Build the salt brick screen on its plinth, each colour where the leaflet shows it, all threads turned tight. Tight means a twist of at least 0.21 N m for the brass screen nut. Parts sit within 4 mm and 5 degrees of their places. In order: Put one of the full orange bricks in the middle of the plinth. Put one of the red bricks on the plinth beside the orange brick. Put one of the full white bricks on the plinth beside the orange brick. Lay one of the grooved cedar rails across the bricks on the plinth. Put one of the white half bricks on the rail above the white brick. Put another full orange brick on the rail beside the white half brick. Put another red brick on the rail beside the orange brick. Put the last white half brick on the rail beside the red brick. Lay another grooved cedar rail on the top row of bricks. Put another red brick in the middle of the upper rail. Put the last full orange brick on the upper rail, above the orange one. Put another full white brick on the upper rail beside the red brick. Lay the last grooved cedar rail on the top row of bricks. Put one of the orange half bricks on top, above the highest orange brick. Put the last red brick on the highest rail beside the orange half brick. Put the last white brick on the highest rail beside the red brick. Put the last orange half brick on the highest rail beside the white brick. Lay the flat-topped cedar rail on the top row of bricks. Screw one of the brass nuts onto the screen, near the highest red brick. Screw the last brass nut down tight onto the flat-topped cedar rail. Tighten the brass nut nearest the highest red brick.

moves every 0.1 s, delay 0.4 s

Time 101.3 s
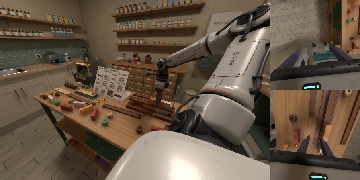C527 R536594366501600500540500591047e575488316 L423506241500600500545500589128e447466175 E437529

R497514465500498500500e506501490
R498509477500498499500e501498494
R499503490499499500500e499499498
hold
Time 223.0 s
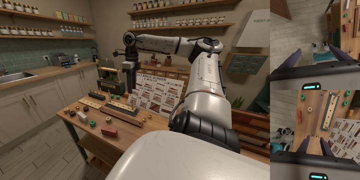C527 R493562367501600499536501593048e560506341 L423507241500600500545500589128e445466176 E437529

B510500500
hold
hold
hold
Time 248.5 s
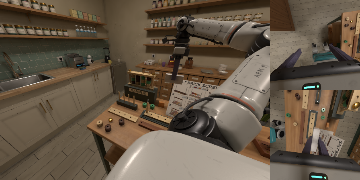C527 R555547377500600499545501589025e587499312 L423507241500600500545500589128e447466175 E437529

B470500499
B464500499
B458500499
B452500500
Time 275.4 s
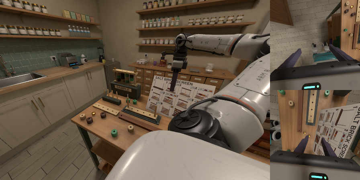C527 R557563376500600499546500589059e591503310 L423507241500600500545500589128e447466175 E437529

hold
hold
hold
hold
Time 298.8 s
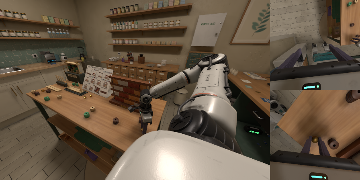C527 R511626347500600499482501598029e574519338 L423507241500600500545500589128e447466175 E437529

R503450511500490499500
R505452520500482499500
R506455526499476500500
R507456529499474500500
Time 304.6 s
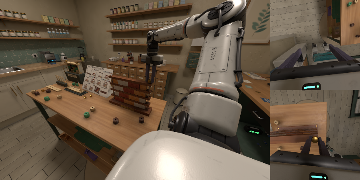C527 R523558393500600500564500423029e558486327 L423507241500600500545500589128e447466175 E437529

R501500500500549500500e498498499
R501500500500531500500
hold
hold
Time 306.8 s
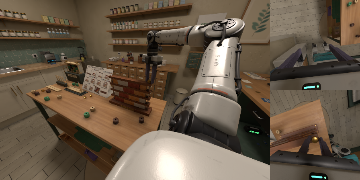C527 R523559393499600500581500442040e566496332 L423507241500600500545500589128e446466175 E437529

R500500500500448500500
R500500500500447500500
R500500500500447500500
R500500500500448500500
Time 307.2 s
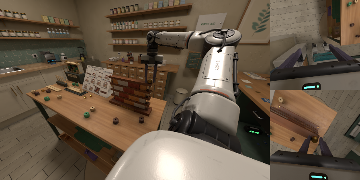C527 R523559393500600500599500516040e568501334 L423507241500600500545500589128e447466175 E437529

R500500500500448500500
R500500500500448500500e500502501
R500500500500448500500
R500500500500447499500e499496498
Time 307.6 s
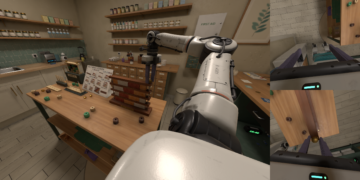C527 R523559393500600500565500576040e569507336 L423507241500600500545500589128e446466175 E437529

R500500500500447500500
R500500499500448500500e500500500
R500500500500448500500e499498500
R500500500500447499500
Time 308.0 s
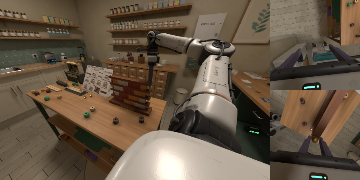C527 R522559393500600500492500600040e569507337 L423507241500600500545500589128e446466175 E437529

R500500500500447500500e499499500
R500501500500448500500
R500500500500448500500
R500500500500459500500
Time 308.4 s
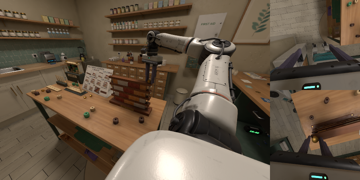C527 R523559393500600499423501564040e569508337 L423507241500600500545500589128e447466175 E437529

R500500500500480500500
hold
hold
R500500500500501500460
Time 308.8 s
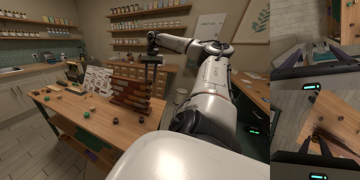C527 R523559393500600499400500497040e570509338 L423507241500600500545500589128e447466175 E437529

hold
hold
hold
hold
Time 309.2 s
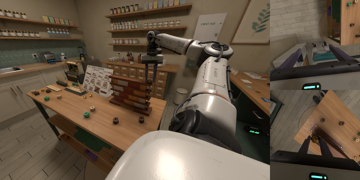C527 R522559393500600499400500493040e570510338 L423507241500600500545500589128e447466175 E437529

hold
R501500500500512500500e499494498
R501500500500534500500
R501500500500549499500
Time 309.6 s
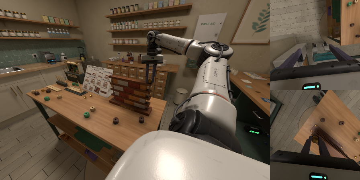C527 R522559393500600499400500493029e570510338 L423507241500600500545500589128e447466175 E437529

R501500500500554500500
R501500500500555500500
R501500500500555500500
R501500500500555500500
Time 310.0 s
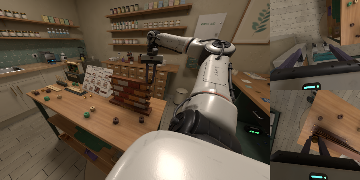C527 R522559393500600499407500536029e569506336 L423507241500600500545500589128e447466175 E437529

R501500500499555500500
R501500500500555500500
R501500500500555500500e492482493
R501500500499554500500
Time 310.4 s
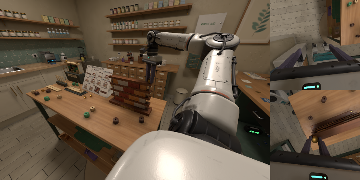C527 R522559393500600500463500593029e568501334 L423507241500600500545500589128e447466175 E437529

R501500500499554499500
R501500500500555499500
R501500500500555500500
R501500500500555500500
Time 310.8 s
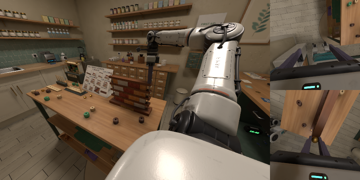C527 R522559393499600500543501590029e565495331 L423507241500600500545500589128e447466175 E437529

R501500500500555500500
R501500500500554500500e491491496
R501500500500554500500e498498499
R501500500500555500500e500500501
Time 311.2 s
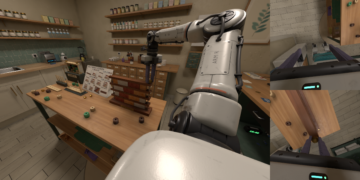C527 R522559393500600500598501519029e560488329 L423507241500600500545500589128e447466175 E437529

R501500500500555500500e499499501
R501500500500555500500e500500501
R500500500500555500500e501502501
R500500500500554500500e498499500
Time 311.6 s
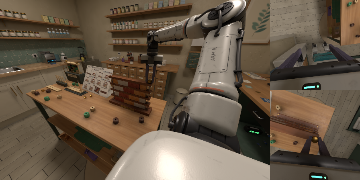C527 R522559393500600500586500450029e558486327 L423507241500600500545500589128e447466175 E437529

R500500500500554500500e498498500
R500500500500555500500e500500501
R501500500500555500500
R500500500500542500500e493494497
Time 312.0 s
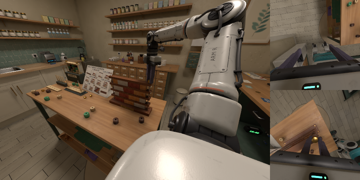C527 R522559393500600500512500401029e558486327 L423507241500600500545500589128e446467175 E437529

R500500500500521500500
hold
hold
hold
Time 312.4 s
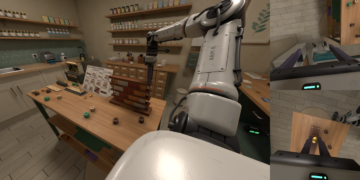C527 R523559393500600500447500415029e557484327 L423508241500600500545500589128e447466175 E437529

R500500500500500500511
hold
hold
hold
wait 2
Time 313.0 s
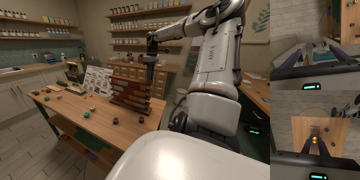C527 R522559393500600500445500417029e556484327 L423507241500600500545500589128e447466175 E437529

R500500500500487500500
R500500500500466500500
R500500500500451500500
R501500500500446500500
R501500500500445500500
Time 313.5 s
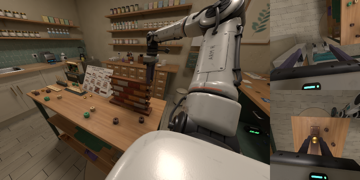C527 R523559393500600500447500415040e557485327 L423507241500600500545500589128e447466175 E437529

R500500500500446500500
R500501500500446500500
R500500500500446500500
R500500500500446500500
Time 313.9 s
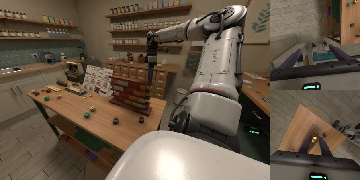C527 R523559393500600500517500401040e563491329 L423507241500600500545500589128e446466175 E437529

R500500500500445500500
R500500500500445500500
R500500500501446500500
R500500500501446500500
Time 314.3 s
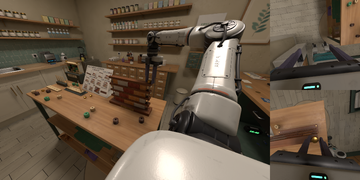C527 R523559393500600499583500445040e566497332 L423507241500600500545500589128e446466175 E437529

R500500500500446499500
R500501500500446499500
R499501500500445500500
R500500500500445500500e501506503
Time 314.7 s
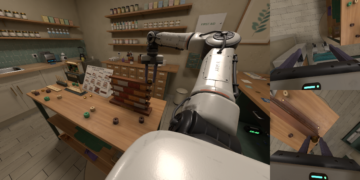C527 R523559393499600500594501534040e569503335 L423507241500600500545500589128e446466175 E437529

R500500500500446500500
R500500500500446500500e499499500
R500500500500445500500e498496499
R500499500500446500500
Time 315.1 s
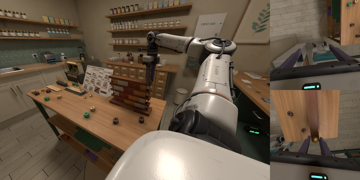C527 R522559393500600500548500588040e570508337 L423507241500600500545500589128e446466175 E437529

R500500500500446500500e500500500
R500501500500445500500
R500500500500445499500e499499500
R500500500500446500500e499496499
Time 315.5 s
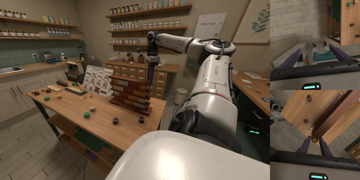C527 R522559393500600499469500595040e570508337 L423507241500600500545500589128e447466175 E437529

R500500500500446500500
R500500500500458500500
R500500500500479500500
hold
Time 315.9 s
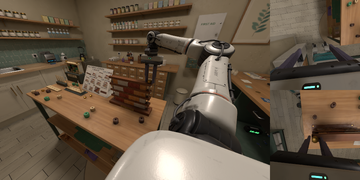C527 R522559393500600499405500533040e569507337 L423507241500600500545500589128e447466175 E437529

hold
R500500500500501500460
hold
hold
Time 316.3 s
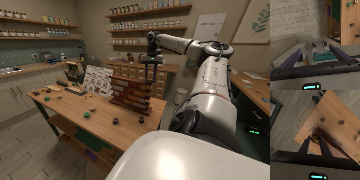C527 R522559393500600499400500494040e570509338 L423507241500600500545500589128e446466174 E437529

hold
hold
hold
R501500500500512499500
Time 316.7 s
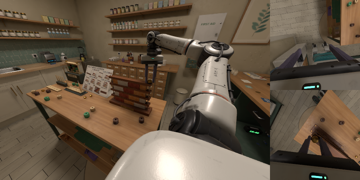C527 R522559393500600499400500495030e570509338 L423507241500600500545500589128e447466175 E437529

R501500500500534499500
R501500500500549500500
R501500500500554500500
R501500500500555500500
R500500500500555500500e495484494
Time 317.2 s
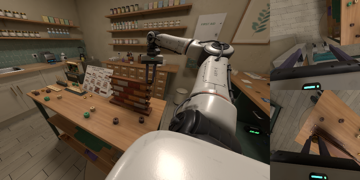C527 R522559393500600499404500528029e570508337 L423507241500600500545500589128e447466175 E437529

R500500500500555500500
R501500500500555500500
R501500500500554500500
R501500500500554500500
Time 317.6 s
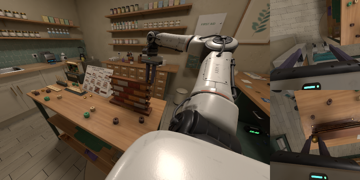C527 R522559393500600500446500584029e568502335 L423507241500600500545500589128e447466175 E437529

R500500500499555500500
R500500500499555500500
R500500500500555500500e488483492
R501500500500554500500
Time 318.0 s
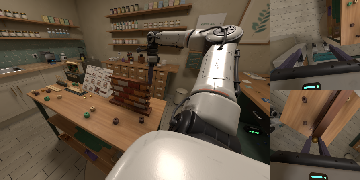C527 R522559393500600500535500594029e566496332 L423508241500600500545500589128e447466175 E437529

R501500500500554500500
R501500500500555500500
R501500500500555500500e493493497
R501500500500554500500e500500501
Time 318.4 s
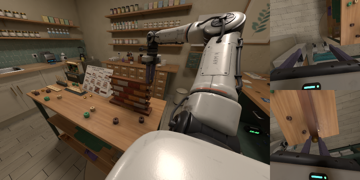C527 R523559393500600500592501538029e561489329 L423507241500600500545500589128e447466175 E437529

R501500500500554500500e502502502
R501500500500555500500e498498500
R501500500500555500500e498498500
R501500500500555500500e500501501
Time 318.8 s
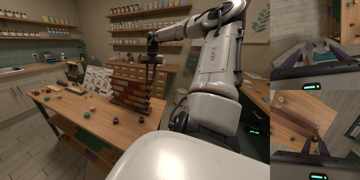C527 R523559393500600500595500468029e559486327 L423507241500600500545500589128e447466175 E437529

R501500500500555500500e500501501
R501500500500555500500e499500501
R501500500500554500500e500500501
R501500500500554500500
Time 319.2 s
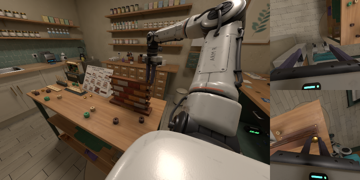C527 R522559393500600500540500408029e558486327 L423507241500600500545500589128e447466175 E437529

R501500500500543500500
R501500500500521500500
hold
hold
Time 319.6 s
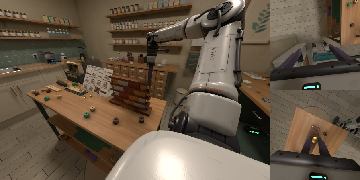C527 R522559393500600500461500408029e557485327 L423507241500600500545500589128e447466175 E437529

R501500500500500500511
hold
hold
hold
hold
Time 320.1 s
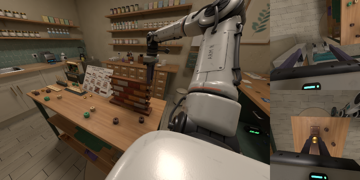C527 R522559393500600500444500417029e555483326 L423507241500600500545500589128e447466175 E437529

hold
R499500500500496500500
R499500500500478500500
R500500500500458500500e514514507
R500500500500449500500
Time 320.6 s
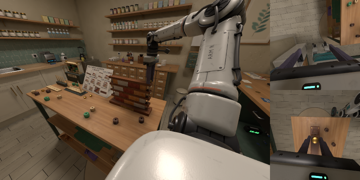C527 R523559393500600500444500417040e555483326 L423507241500600500545500589128e446466175 E437529

R500500500500447500500
R500500500500447500500
R500500500500447500500
R500500500500447500500
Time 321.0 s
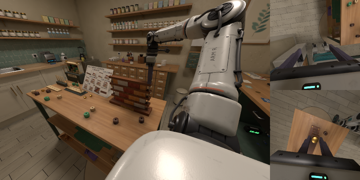C527 R522559393500600500503500400040e560488328 L423507241500600500545500589128e446466175 E437529

R500500500500447500500
R500500500500448500500
R500501500500448500500
R500500500501447500500
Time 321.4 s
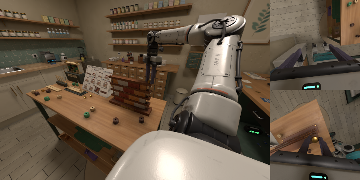C527 R523559393500600499567500426040e565494331 L423507241500600500545500589128e446466175 E437529

R500500500501451500500
R500500500500469500500
hold
hold
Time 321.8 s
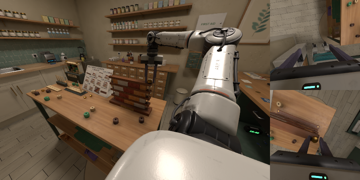C527 R523559393499600500600501505040e568500334 L423507241500600500545500589128e446466175 E437529

R500500500500500500460
hold
hold
hold
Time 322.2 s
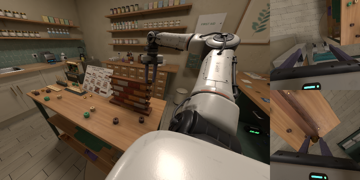C527 R523559393499600499597501524040e568502335 L423507241500600500545500589128e447466175 E437529

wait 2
R500500500500504499500
R500500500500523499500
R501500500500542500500
R501500500500551500500
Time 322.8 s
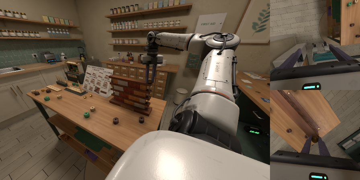C527 R522559393499600499597501524029e569502335 L423507241500600500545500589128e447466175 E437529

R501500500500553500500
R501500500500554500500
R501500500500554500500
R501500500500553500500e492488495
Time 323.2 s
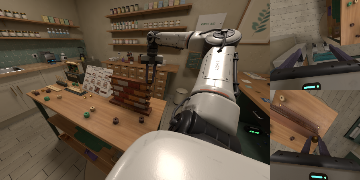C527 R522559393500600500596500471029e567498333 L423507241500600500545500589128e447466175 E437529

R501500500500553500500
R501500500500554500500
R501500500500554500500
R501500500500553500500
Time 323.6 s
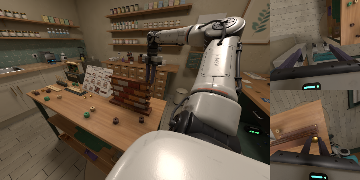C527 R522559393500600500546500411029e564492330 L423507241500600500545500589128e447466175 E437529

R501500500500549499500
R501500500499531499500
hold
R501500500500502500500
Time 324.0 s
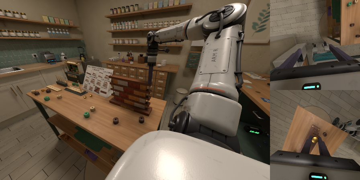C527 R522559393499600500467500406029e558486327 L423507241500600500545500589128e447466175 E437529

hold
hold
R501500500500500500521
hold
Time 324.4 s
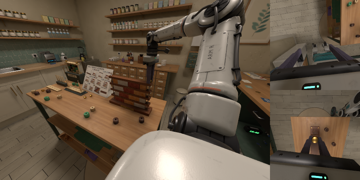C527 R522559393500600499442500418029e555484326 L423507241500600500545500589128e447466175 E437529

hold
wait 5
R499499500
R499492500
R500483500
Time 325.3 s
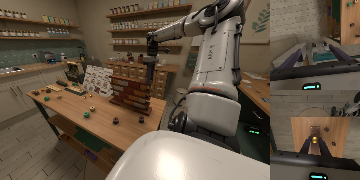C527 R523559393500600499442500419050e555484326 L423507241500600500545500589128e447466175 E437529

R500480499
R500482499
R500489500
hold
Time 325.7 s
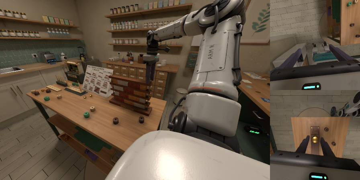C527 R523556393500600499442500419050e555483326 L423507241500600500545500589128e447466175 E437529

hold
hold
hold
B502500500
